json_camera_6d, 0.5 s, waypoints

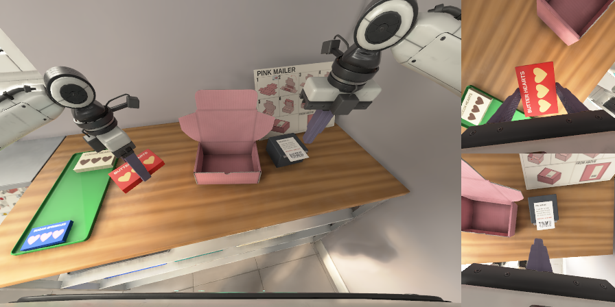R 220 -45 434, 0 56 83, 100 0 0, 0. L -294 46 483, 2 65 76, 78 47 -42, 88. Base. Head 0 48. Camera 1355, 0 -67 -74
{"right": {"position": [0.220, -0.045, 0.434], "rotation": [-0.002, -0.827, 0.562, 1.000, -0.003, -0.001], "gripper": 0.000}, "left": {"position": [-0.294, 0.046, 0.483], "rotation": [0.628, -0.597, 0.498, 0.778, 0.468, -0.420], "gripper": 0.088}, "base": [0.000, 0.000, 0.000], "head": [-0.001, 0.839]}

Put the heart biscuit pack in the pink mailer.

{"right": {"position": [0.220, -0.044, 0.434], "rotation": [-0.002, -0.827, 0.562, 1.000, -0.002, 0.000], "gripper": 0.000}, "left": {"position": [-0.136, -0.011, 0.476], "rotation": [0.939, -0.311, 0.145, 0.338, 0.759, -0.557], "gripper": 0.079}, "base": [0.000, 0.000, 0.000], "head": [-0.002, 0.837]}
